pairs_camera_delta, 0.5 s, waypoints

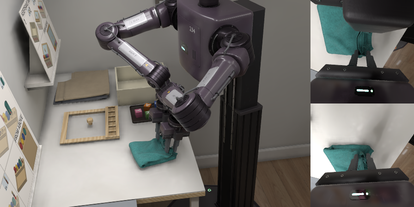R 27 134 1795, -8 92 38, 93 -7 36, 24. L 62 180 1714, -15 82 55, 93 -7 36, 24. Base. Camera 1096, -5 -85 -52

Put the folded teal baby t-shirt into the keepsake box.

R: position x=+13 y=-11 z=-2 rotation rx=+2.4 ry=+3.3 rz=-5.5 | L: position x=+13 y=-11 z=-1 rotation rx=+2.6 ry=+3.3 rz=-5.5 | base forward=+0 left=+0 turn_left=+0.0
